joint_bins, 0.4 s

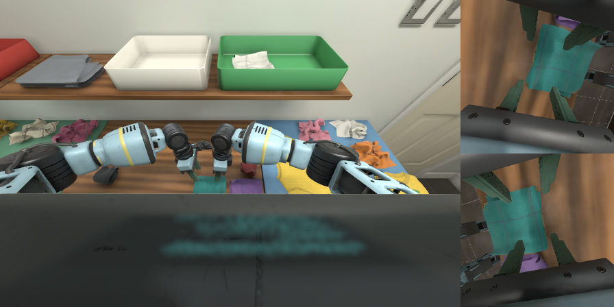R joints 67 6 -84 77 70 -79 -20, 396 55 850, -11 16 -98, 99 0 -11, 49. L joints 69 37 -87 96 78 -73 -31, 397 144 851, -12 -19 -97, -99 0 12, 50. Torso joints 518. Base. Head 0 54. Camera 83 0 1432, 58 0 -81, 0 -100 0

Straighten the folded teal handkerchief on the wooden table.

123 125 129 115 131 132 117 115 124 122 127 116 129 130 123 115 128 128 128 128 128 128
